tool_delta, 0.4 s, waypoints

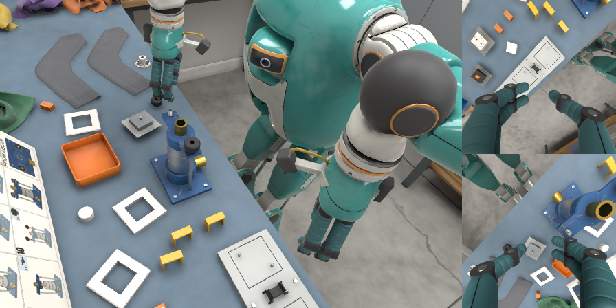R -80 447 574, 0 100 1, -19 1 -98, 40, tips 0 -29 146, 12 28 146, -12 28 146. L 165 386 216, 0 100 0, 32 0 95, 30, tips 0 24 145, 12 -24 147, -12 -24 147. Base. Camera 629, 9 75 66, 99 -12 0

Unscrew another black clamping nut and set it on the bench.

R566599459499500550501t500500500i500500500m500499500 L500500500500500500501t500501500i500500500m500500500 B500500500
